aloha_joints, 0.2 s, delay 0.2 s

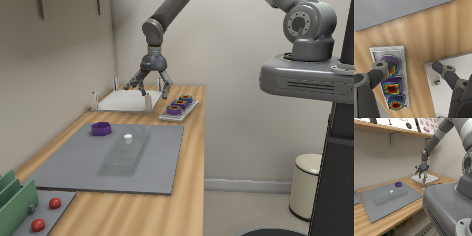R joints 23 48 21 93 -35 48 -7, 662 -77 123, 5 2 -100, 100 5 5, 79, tips 0 -52 176, 30 124 157, 0 50 178, -30 123 159. Torso joints 842. Camera -11 1010 472, 43 -83 -35, -89 -46 -1
[0.407, 0.839, 0.375, 1.618, -0.610, 0.831, -0.127, 0.52, 0.000, -0.052, 0.176, 0.030, 0.124, 0.157, 0.000, 0.050, 0.178, -0.030, 0.123, 0.159, 0.842]

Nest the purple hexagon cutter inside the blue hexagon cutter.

[0.221, 0.889, 0.364, 1.511, -0.640, 0.884, 0.070, 0.52, 0.000, -0.053, 0.176, 0.030, 0.124, 0.158, 0.000, 0.050, 0.178, -0.030, 0.126, 0.156, 0.842]
